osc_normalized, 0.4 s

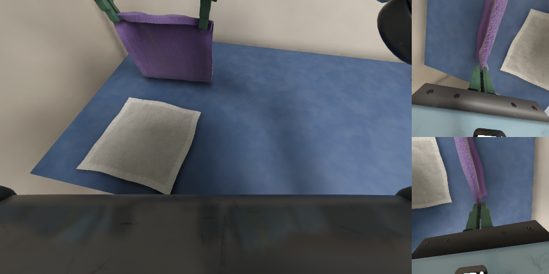R 617 5 222, 25 13 -96, 96 -15 23, 5. L 649 230 223, 20 -19 -96, -97 12 -23, 4. Base. Head 0 61. Camera 214 0 374, 48 0 -88, 0 -100 0

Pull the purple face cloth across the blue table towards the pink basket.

[-0.019, -0.132, 0.235, 0.034, -0.027, 0.061, 0.87, -0.063, -0.116, 0.234, -0.053, -0.022, 0.042, 1.00, 0.000, 0.000, 0.000, 0.000, 0.000]
